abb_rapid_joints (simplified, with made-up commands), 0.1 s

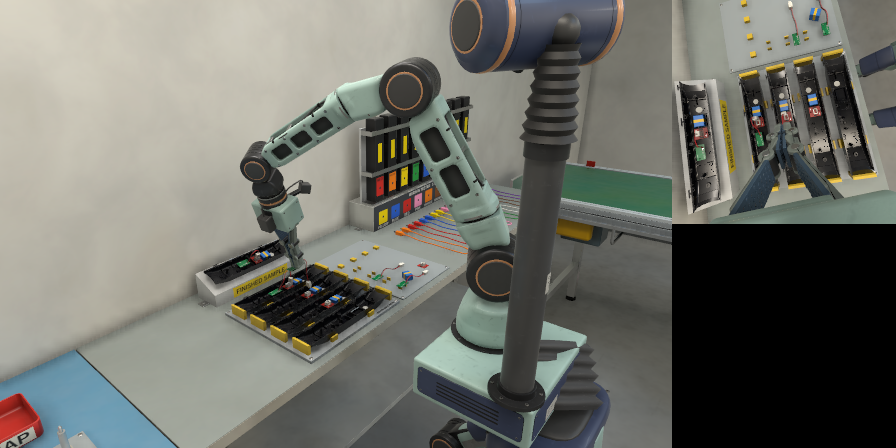R joints -26 22 -6 100 -19 64 116, 492 80 933, 4 -33 -94, -100 -5 -3, 0. Torso joints 254. Base. Camera -306 800 1448, 63 -68 -37, -74 -67 -3
MoveAbsJ [-26.1,22.1,-6.4,99.6,-18.6,64.3,116.4], v10, fine, tool0;
g_MoveTo 0.0;
Set_torso [254.3];
Set_base [0.0,0.0,0.0];

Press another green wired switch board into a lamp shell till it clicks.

MoveAbsJ [-26.3,23.8,-6.6,99.5,-18.4,63.7,117.5], v80, fine, tool0;
Set_base [0.1,-0.1,0.0];
